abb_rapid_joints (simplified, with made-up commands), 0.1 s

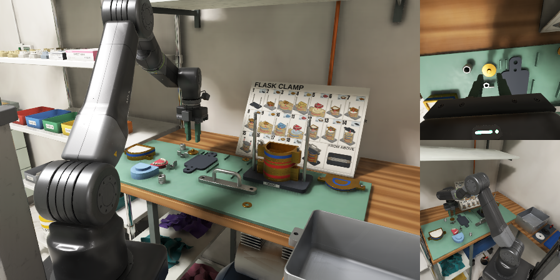R joints 0 48 66 0 66 19, 658 -65 74, 0 0 -100, -32 -95 0, 30. Torso joints 482. Base. Camera -401 -358 448, 92 20 -33, 20 -98 -2
MoveAbsJ [-0.1,47.9,65.7,-0.3,66.3,19.1], v10, fine, tool0;
g_MoveTo 29.7;
Set_torso [482.4];
Set_base [0.0,0.0,0.0];

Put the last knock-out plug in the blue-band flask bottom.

MoveAbsJ [-0.3,48.3,65.8,-0.1,65.6,19.2], v50, fine, tool0;
